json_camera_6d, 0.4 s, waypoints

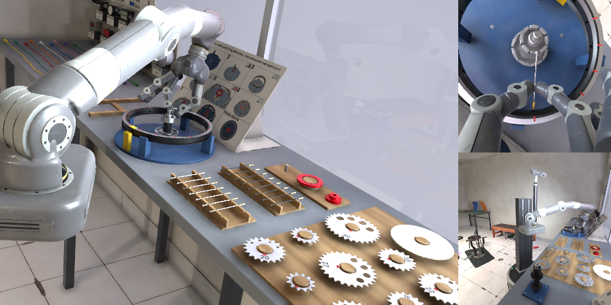R -166 -135 1493, -37 93 1, -93 -37 9, 0, tips 0 -12 176, 30 106 171, 0 9 178, -30 105 171. Base. Camera 552, 15 -91 -38
{"arm": {"position": [-0.166, -0.135, 1.493], "rotation": [-0.083, -0.025, -0.996, -0.926, -0.366, 0.087], "gripper": 0.000, "thumb": [0.000, -0.012, 0.176], "index": [0.030, 0.106, 0.171], "middle": [0.000, 0.009, 0.178], "ring": [-0.030, 0.105, 0.171]}, "base": [0.000, 0.000, 0.000]}

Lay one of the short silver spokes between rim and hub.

{"arm": {"position": [-0.165, -0.131, 1.501], "rotation": [-0.110, 0.072, -0.991, -0.924, -0.374, 0.075], "gripper": 0.000, "thumb": [0.000, -0.007, 0.174], "index": [0.030, 0.106, 0.171], "middle": [0.000, 0.002, 0.175], "ring": [-0.030, 0.105, 0.171]}, "base": [0.000, 0.000, 0.000]}
